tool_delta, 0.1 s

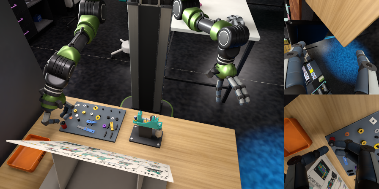R -327 625 453, -3 100 -5, 56 6 83, 13, tips 0 -16 129, 12 15 131, -12 14 130. L 342 525 480, 21 72 -66, -21 70 69, 126, tips 0 75 145, 12 -74 147, -12 -74 147. Base. Camera 1533, 1 72 69, 100 -1 0

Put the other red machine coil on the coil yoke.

R498501514501500499501t500500500i500500500m500499500 L500500500i500500500m500500500 B500500500
